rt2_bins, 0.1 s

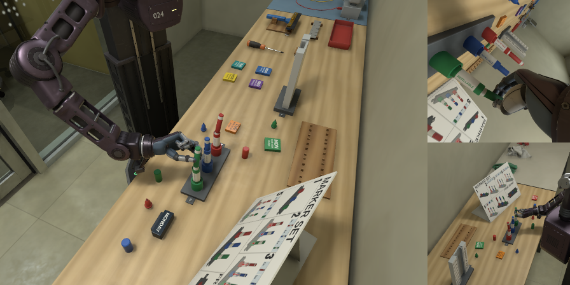R 507 -215 140, 98 21 -7, -21 98 1, 8, tips 8 31 103, 19 50 105, 5 52 105, -9 36 47, -19 35 43. Base. Camera 872 -503 695, -49 48 -73, 68 73 2

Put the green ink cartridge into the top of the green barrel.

0 128 128 129 128 128 128 255 123 112 138 129 137 132 129 138 133 128 128 128 128 128 128 128 128 128
